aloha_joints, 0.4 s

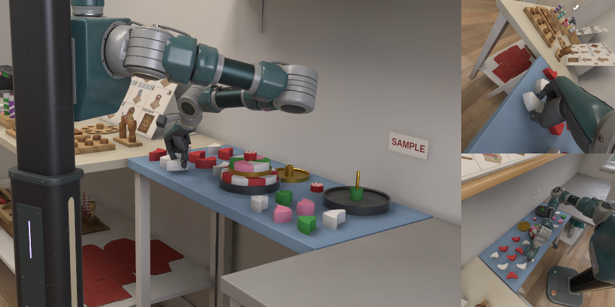R joints 70 51 -100 130 39 -47 22, 402 -22 830, 20 -7 -98, 37 93 1, 12, tips 15 28 124, 15 66 125, 6 44 69, -10 40 61, -21 40 55. Torso joints 671. Base. Camera -1097 -1002 1307, 85 46 -24, 48 -87 3
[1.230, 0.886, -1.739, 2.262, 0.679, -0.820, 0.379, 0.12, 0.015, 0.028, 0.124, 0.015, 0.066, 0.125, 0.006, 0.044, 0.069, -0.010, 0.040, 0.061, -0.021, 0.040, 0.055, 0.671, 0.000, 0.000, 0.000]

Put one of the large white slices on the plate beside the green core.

[1.432, 0.994, -1.692, 2.362, 0.973, -0.859, 0.260, 0.00, 0.017, 0.049, 0.117, 0.018, 0.046, 0.118, 0.006, 0.044, 0.064, -0.010, 0.041, 0.058, -0.021, 0.041, 0.052, 0.671, 0.000, 0.000, 0.000]
